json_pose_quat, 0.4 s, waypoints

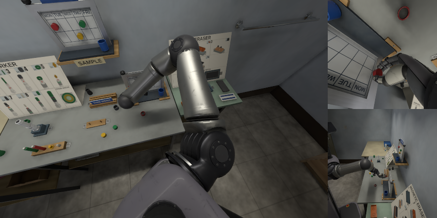R 556 -196 917, 83 -55 -8, 8 26 -96, 19, tips 13 23 105, 20 55 106, 5 55 105, -9 34 53. Base. Head -43 59. Camera 101 -48 1411, 38 -35 -86, -68 -74 0
{"arm": {"position": [0.556, -0.196, 0.917], "rotation": [0.395, -0.260, 0.687, -0.552], "gripper": 0.019, "thumb": [0.013, 0.023, 0.105], "index": [0.020, 0.055, 0.106], "middle": [0.005, 0.055, 0.105], "ring": [-0.009, 0.034, 0.053]}, "base": [0.000, 0.000, 0.000], "head": [-0.745, 1.028]}

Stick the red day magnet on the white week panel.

{"arm": {"position": [0.557, -0.218, 0.919], "rotation": [0.410, -0.304, 0.639, -0.576], "gripper": 0.004, "thumb": [0.012, 0.027, 0.104], "index": [0.020, 0.053, 0.105], "middle": [0.005, 0.053, 0.105]}}
